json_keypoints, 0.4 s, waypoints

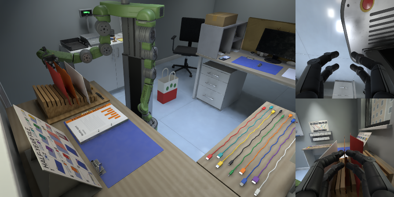R 537 -248 1089, 35 94 0, 94 -35 -7, 2, tips 18 -8 147, 18 10 147, -18 10 146, -18 -9 147. L 42 225 405, -33 11 -94, -26 -97 -2, 29, tips 18 23 146, 18 -22 147, -18 -22 147, -18 22 147. Base. Camera 1228 860 1576, -73 -41 -55, -49 87 1
{"right": {"points": [495.4, -360.9, 1089.6, 526.7, -244.6, 1090.0, 547.2, -252.1, 1088.4], "thumb": [18.2, -8.4, 146.7], "index": [18.4, 9.5, 146.5], "middle": [-18.4, 9.7, 146.4], "ring": [-18.4, -8.9, 146.7]}, "left": {"points": [82.5, 212.5, 517.1, 36.1, 201.5, 404.3, 48.7, 249.0, 405.2], "thumb": [18.4, 22.8, 146.4], "index": [18.4, -22.4, 146.7], "middle": [-18.4, -22.4, 146.7], "ring": [-18.4, 22.4, 146.7]}, "base": [0.0, 0.0, 0.000]}

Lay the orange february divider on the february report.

{"right": {"points": [495.4, -359.3, 1090.0, 527.7, -243.3, 1090.4, 546.4, -250.2, 1089.0], "thumb": [18.2, 4.2, 141.2], "index": [18.4, -8.0, 139.1], "middle": [-18.4, -6.7, 138.7], "ring": [-18.4, 8.9, 139.0]}, "left": {"points": [82.4, 212.4, 517.2, 36.0, 201.3, 404.3, 48.6, 249.0, 405.2], "thumb": [18.4, 22.5, 147.0], "index": [18.4, -23.3, 147.1], "middle": [-18.4, -23.3, 147.1], "ring": [-18.4, 23.3, 147.1]}}
